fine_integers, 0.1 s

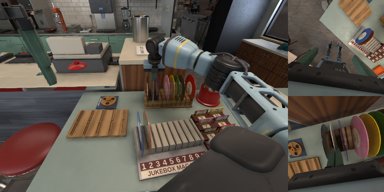R 649 -421 189, 17 -10 -98, -49 -87 0, 1. L 362 48 465, 0 0 -100, 0 -100 0, 110. Base. Head -32 38. Camera 150 -46 554, 67 -42 -62, -53 -85 0
64914,-42083,18855,29695,-7844,2992,69,36232,4809,46534,-31413,-2,-36,11000,0,0,0,-5596,6674

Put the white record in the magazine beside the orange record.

64912,-42083,21555,29705,-7843,3012,0,36211,4826,46551,-31414,-2,-42,11000,11,6,-1,-5591,6672
